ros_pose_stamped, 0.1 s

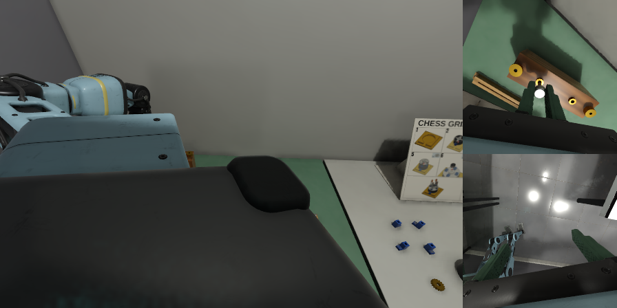R 350 -508 434, 0 0 -100, 0 -100 0, 110. L 3 748 147, 0 0 -100, 100 2 0, 18. Base. Head 70 40. Camera 80 80 622, 26 72 -64, 94 -34 0
right_pose: {position: {x: 0.3505, y: -0.5077, z: 0.4338}, orientation: {x: 1.000, y: -0.001, z: 0.001, w: 0.001}}
right_gripper: {position: 0.1100}
left_pose: {position: {x: 0.0029, y: 0.7483, z: 0.1473}, orientation: {x: 0.699, y: 0.715, z: 0.001, w: 0.001}}
left_gripper: {position: 0.0184}
base: {forward: 0.0000, left: 0.0000, turn_left: 0.000}
head: {pan: 1.220, tilt: 0.700}

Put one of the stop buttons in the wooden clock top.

right_pose: {position: {x: 0.3503, y: -0.5081, z: 0.4340}, orientation: {x: 1.000, y: -0.001, z: 0.001, w: 0.001}}
left_pose: {position: {x: 0.0038, y: 0.7479, z: 0.1423}, orientation: {x: 0.699, y: 0.715, z: 0.005, w: 0.000}}
left_gripper: {position: 0.0000}
base: {forward: 0.0001, left: -0.0001, turn_left: 0.000}
